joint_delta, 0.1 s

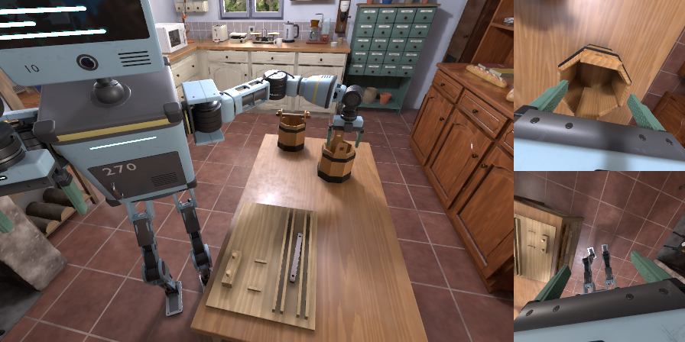R joints 127 27 -67 103 -70 115 -98, 417 -113 1184, 0 0 -100, 0 -100 0, 110. L joints 104 119 -88 71 96 -86 103, 110 804 965, 0 0 -100, 49 87 0, 108. Torso joints 435. Base. Camera 836 159 1510, -75 26 -61, 34 94 -2

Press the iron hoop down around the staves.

L503496489496501509499500 B500500500
